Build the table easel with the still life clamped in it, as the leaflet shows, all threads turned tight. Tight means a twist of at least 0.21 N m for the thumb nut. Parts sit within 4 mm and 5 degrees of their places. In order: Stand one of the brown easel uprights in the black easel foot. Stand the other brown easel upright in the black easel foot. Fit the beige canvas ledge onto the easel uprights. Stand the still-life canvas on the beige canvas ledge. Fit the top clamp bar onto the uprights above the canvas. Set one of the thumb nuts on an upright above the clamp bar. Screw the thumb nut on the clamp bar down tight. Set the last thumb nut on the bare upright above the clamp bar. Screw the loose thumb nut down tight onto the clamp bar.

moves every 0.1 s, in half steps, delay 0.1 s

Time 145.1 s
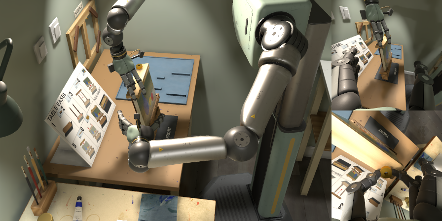C540 R460724555518598498543490410022t500478644i523578645m500517646r477577646e493629613 L475721502495515599600500505126t500576645i523426647m500426647r477426647e552687438

R499498503519604497500e501504490
R501498502519604497500e500504493
R501498504518604498500e498506494
R501498504519604497500e500504493
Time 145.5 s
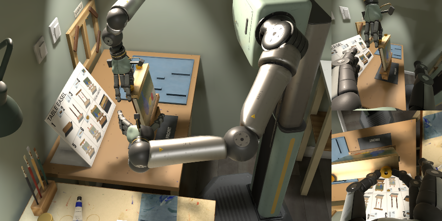C540 R460724555517598498468504405022t500478644i523578645m500517646r477577646e493629612 L475721502495515599600500505126t500576645i523426647m500426647r477426647e552687438

R501498504519602497500e502500492
R502498503521602498500e500504493
R503498505519600500500
R502498506515582497500e499506496
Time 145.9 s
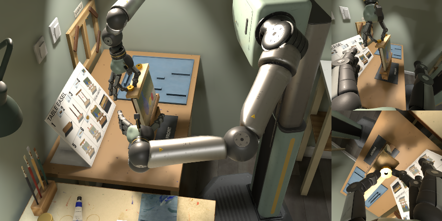C540 R460724555517599498411514456022t500478644i523578645m500517646r477577646e493629612 L475721502495515599600500505126t500576645i523426647m500426647r477426647e552687438

R502498506511560498500
R502498503507530500500
R504498502503510501500
hold
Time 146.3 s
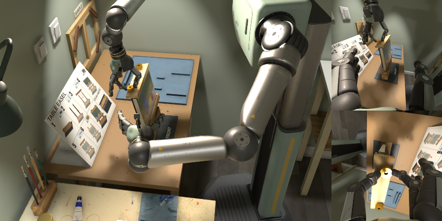C540 R459724556517598498402517492022t500478644i523578645m500517646r477577646e492631613 L475721502495515599600500505126t500576645i523426647m500426647r477426647e552687438

hold
R502498503500504500500t500515495m500478491
R502498503500508500500t500505499m500492498
R502498503500506500500t500499500m500500501
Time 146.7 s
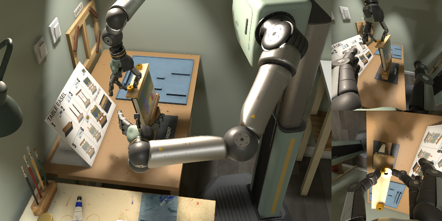C540 R459724556517599498402517494022t500478644i523578645m500518646r477577646e492631613 L475721502495515599600500505126t500576645i523426647m500426647r477426647e552687438

R502498503500504500500m500501500
Rt500500499
R504500502500498500500t500500499m500501499
R507498503497480499500t500498499i500502499m500503499r500502499
